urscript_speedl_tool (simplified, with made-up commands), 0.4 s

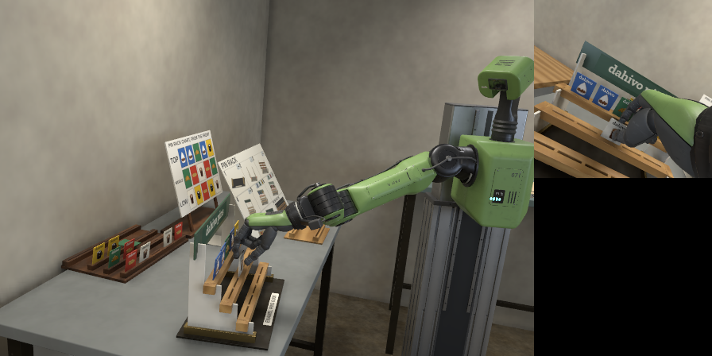R -20 428 1000, -38 93 -3, -91 -37 17, 0, tips 22 39 125, 21 67 126, 5 35 76, -9 33 67. Base. Camera 552, 2 23 97, 100 -7 0

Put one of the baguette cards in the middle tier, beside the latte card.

speedl(in_tool([0.000, 0.000, 0.000, 0.00, 0.00, 0.00]), a=5)
rq_move(255)
set_thumb([-0.006, 0.019, -0.004])
set_index([-0.001, 0.000, -0.001])
set_middle([0.000, 0.000, 0.000])
set_ring([0.000, 0.000, 0.000])
set_base([0.000, 0.000, 0.000])
